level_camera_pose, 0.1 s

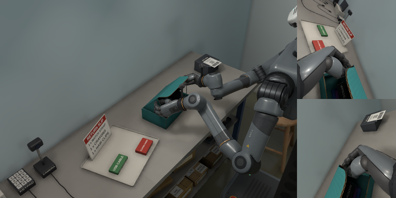R 133 1013 1354, -93 35 11, 24 35 91, 3, tips 15 37 124, 24 53 124, 6 59 126, -14 60 122. L 8 1010 1174, -45 35 82, 75 -35 56, 2, tips 14 -38 124, 24 -54 124, 6 -59 125, -14 -60 122. Camera 1165, -3 64 77, 100 4 0
R533753589407535511524535591003t500500500i500500500m500500500r500500500 L502753543455535582575465556002t500500500i500500500m500500500r500500500

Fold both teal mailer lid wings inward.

R533755588407536509523536591000t503512496i500497499m500493497r500495499 L502754544455535582575465556003t501501500i500499501m500499500r500499500
